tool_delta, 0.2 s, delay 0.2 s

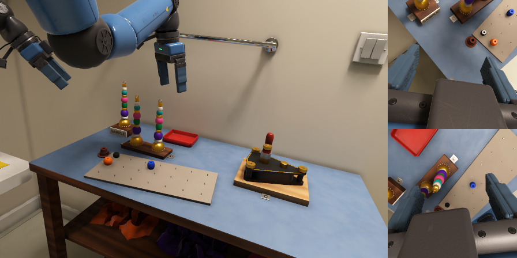R -51 145 744, 16 98 11, 57 0 -83, 94. L -390 169 759, 60 77 23, 36 0 -93, 94. Camera 399, 3 36 93, 100 -10 0

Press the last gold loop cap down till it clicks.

R511534529508507467500
